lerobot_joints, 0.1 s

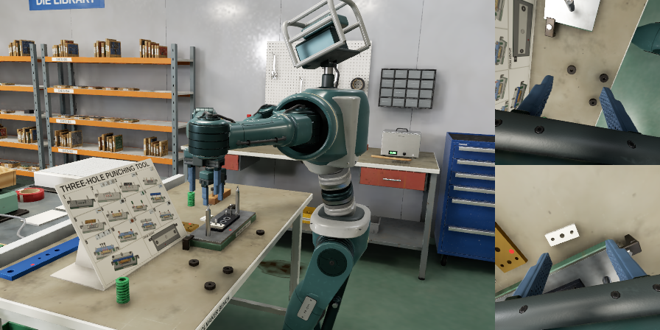R joints 84 29 -108 90 -95 70 -101, 472 -121 74, -1 -1 -100, -27 -96 1, 78. L joints 89 67 -87 133 -89 92 -24, 332 240 225, 0 -1 -100, -100 0 0, 68. Torso joints 470. Base. Camera -210 1334 561, 34 -92 -21, -94 -35 2
{"right_j1.pos": 84.2, "right_j2.pos": 28.6, "right_j3.pos": -108.1, "right_j4.pos": 90.0, "right_j5.pos": -95.2, "right_j6.pos": 69.7, "right_j7.pos": -101.4, "right_grip.pos": 71, "left_j1.pos": 88.5, "left_j2.pos": 66.8, "left_j3.pos": -86.5, "left_j4.pos": 132.7, "left_j5.pos": -89.1, "left_j6.pos": 91.6, "left_j7.pos": -24.3, "left_grip.pos": 61, "t1.pos": 470.3, "forward.pos": 0.0, "left.pos": 0.0, "turn_left.pos": 0.0}

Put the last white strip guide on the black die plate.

{"right_j1.pos": 81.0, "right_j2.pos": 23.8, "right_j3.pos": -108.3, "right_j4.pos": 82.9, "right_j5.pos": -96.0, "right_j6.pos": 67.1, "right_j7.pos": -109.8, "right_grip.pos": 71, "left_j1.pos": 90.8, "left_j2.pos": 78.0, "left_j3.pos": -83.3, "left_j4.pos": 133.2, "left_j5.pos": -84.7, "left_j6.pos": 95.3, "left_j7.pos": -34.7, "left_grip.pos": 61, "t1.pos": 470.3, "forward.pos": 0.0, "left.pos": 0.0, "turn_left.pos": 0.0}
